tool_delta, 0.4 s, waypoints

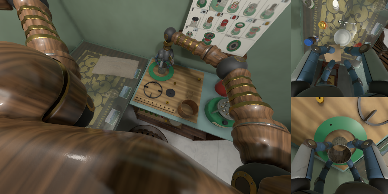R 165 691 647, 1 100 0, -89 0 47, 74, tips 0 -45 179, 46 0 179, 0 48 178, -47 0 178. L -693 347 168, 0 100 0, 76 0 65, 50, tips 0 35 179, 35 0 178, 0 -35 178, -34 0 178. Base. Camera 1557, 0 91 42, 100 0 0

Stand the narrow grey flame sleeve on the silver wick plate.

R561369441500500500485t500511497i484500495m501484495r515500496 L499500499500500500501i500500500m500500500r500500500 B500500500
